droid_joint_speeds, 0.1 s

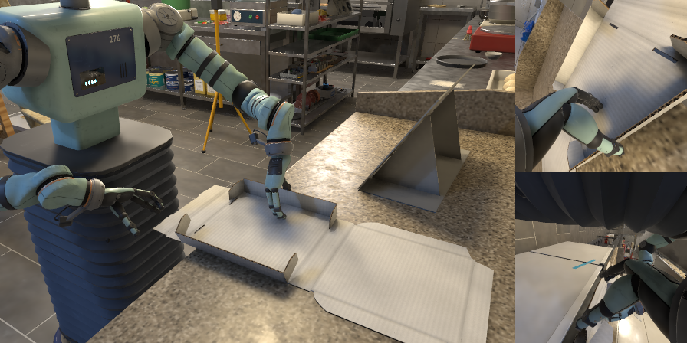R joints -22 31 -24 136 61 -49 -83, 271 -108 11, 72 19 -66, -17 98 9, 77, tips 13 -6 105, 18 81 107, 4 84 105. L joints 48 28 -41 88 75 -89 -9, 520 82 25, 21 29 -93, -20 95 25, 66, tips 11 3 105, 16 -76 105, 3 -77 105. Torso joints 260. Base. Camera 876 -640 516, -45 77 -45, 86 50 -1

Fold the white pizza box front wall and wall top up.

[0.00, 0.00, 0.00, 0.00, 0.00, 0.00, 0.00, 0.05, 0.000, 0.000, 0.000, 0.000, 0.000, 0.000, 0.000, 0.000, 0.000, 0.00, 0.00, 0.00, 0.00, 0.00, 0.00, 0.00, 0.35, 0.005, -0.016, 0.000, 0.000, 0.000, 0.000, 0.000, 0.000, 0.000, 0.000, 0.000, 0.000, 0.00]
